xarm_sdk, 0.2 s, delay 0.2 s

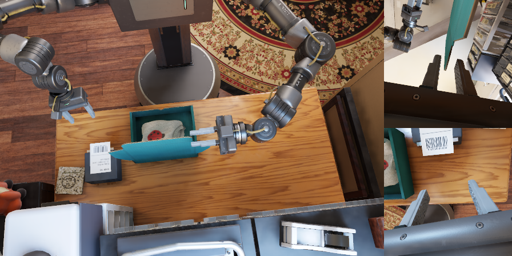R 475 -332 178, 28 8 -96, 13 -99 -5, 66. L 631 50 287, -1 -100 0, 100 -1 0, 24. Base. Camera 862 39 1160, -29 1 -96, 12 99 -3
right.set_servo_cartesian([474.7, -331.9, 177.9, -177.3, -16.5, 6.8])
right.set_gripper_position(509)
left.set_servo_cartesian([631.3, 49.9, 286.7, 16.7, 89.8, -73.7])
left.set_gripper_position(185)
base.move(0.0, 0.0, 0.0)

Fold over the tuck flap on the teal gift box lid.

right.set_servo_cartesian([474.4, -331.9, 177.9, -177.2, -16.4, 6.8])
left.set_servo_cartesian([630.0, 37.6, 286.7, 9.2, 89.9, -81.2])
base.move(-0.1, 0.0, 0.0)
